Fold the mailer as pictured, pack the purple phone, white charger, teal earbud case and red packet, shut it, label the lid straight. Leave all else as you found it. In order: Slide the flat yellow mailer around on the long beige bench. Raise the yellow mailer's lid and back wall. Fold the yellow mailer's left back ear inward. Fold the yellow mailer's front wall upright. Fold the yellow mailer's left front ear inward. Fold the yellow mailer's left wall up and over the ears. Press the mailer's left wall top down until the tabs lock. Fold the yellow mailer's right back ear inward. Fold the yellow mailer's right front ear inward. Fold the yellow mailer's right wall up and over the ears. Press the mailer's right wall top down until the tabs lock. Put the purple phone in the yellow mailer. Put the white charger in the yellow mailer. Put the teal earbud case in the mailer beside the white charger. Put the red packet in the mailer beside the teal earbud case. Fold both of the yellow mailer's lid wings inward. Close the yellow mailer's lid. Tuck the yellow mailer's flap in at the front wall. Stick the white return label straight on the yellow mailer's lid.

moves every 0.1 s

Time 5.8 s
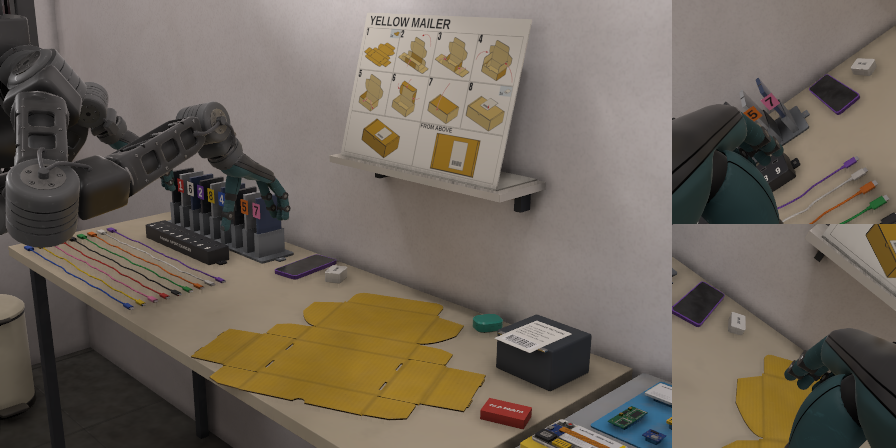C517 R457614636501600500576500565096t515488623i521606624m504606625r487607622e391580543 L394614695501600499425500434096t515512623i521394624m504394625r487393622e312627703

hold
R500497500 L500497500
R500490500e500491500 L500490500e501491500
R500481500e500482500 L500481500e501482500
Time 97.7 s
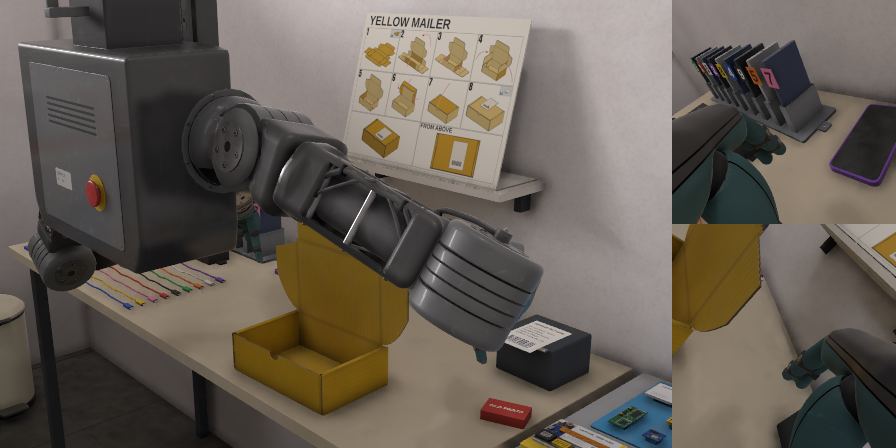C517 R549637557514596526488476596096t515488623i523605625m506606625r490541566e528573437 L452646692518597516523512403096t515512623i524394624m506394625r490460567e371625618

R494488514509495501500e501503501
R495486515510496501500e502502502
R496485516511497501500e502503503
R498483517513497500500e501504503
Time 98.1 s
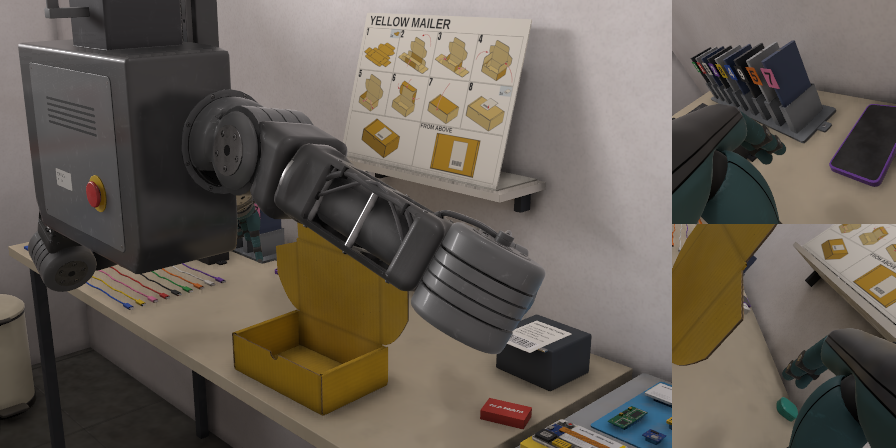C517 R547631563512591540483462591096t515488623i523605625m506606625r490541566e528574437 L452646692518597516523512403096t515512623i524394624m506394625r490460567e371626618

R500482518514498500500e501505503
R503480518514500499500e502505504
R506480518513502498500e502506504
R509480517513503498500e502506504
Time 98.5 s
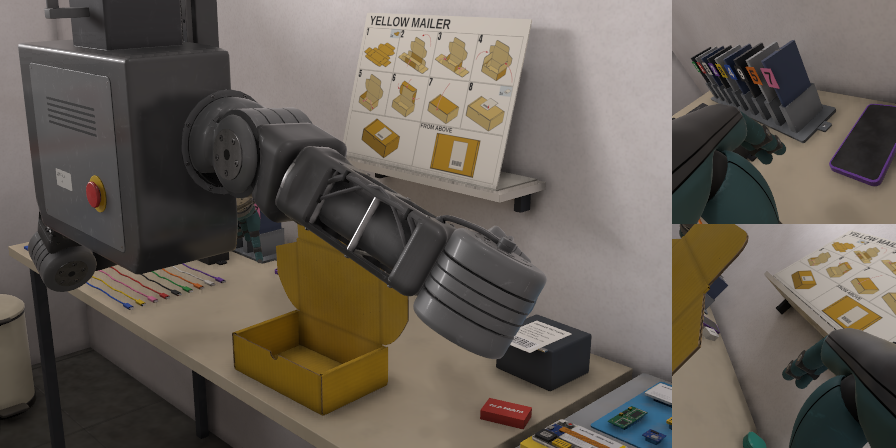C517 R548623571514582556482446582096t515488623i523605625m506606625r490541566e529576439 L452646692518597516523512403096t515512623i524394624m506394625r490460567e371626618

R513480516512505497500e502506505
R516482515511507497500e502507505
R519484513510508497500e503506506
R520488511508509497500
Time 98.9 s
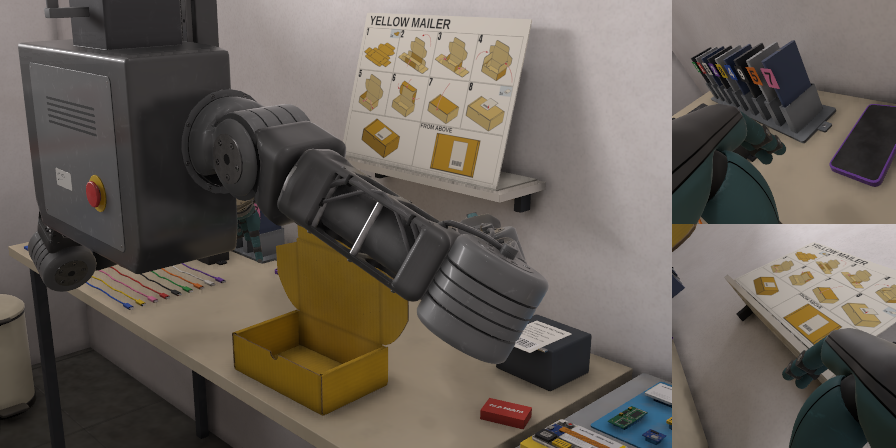C517 R555616577523572566487435575096t515488623i523605625m506606625r490541566e530578441 L452646692518597516523512403096t515512623i524394624m506394625r490460567e371625618

R522492509505511496500
R522496507502511497500e504504506
R522500505499511498500e504504506
R520505503496510498500e504504507
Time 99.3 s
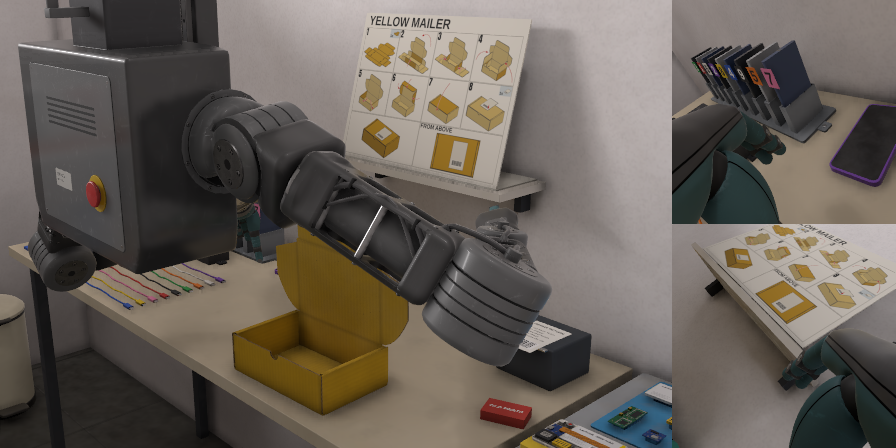C517 R565614579535570562496434575096t515488623i523605625m506606625r490541566e532580444 L452646692518597516523512403096t515512623i524394624m506394625r490460567e371625618

R517509501494509498500e504504507
R514511500492508499500e504504507
R511514500490506500500e504504507
R507517499489504501500e505503508
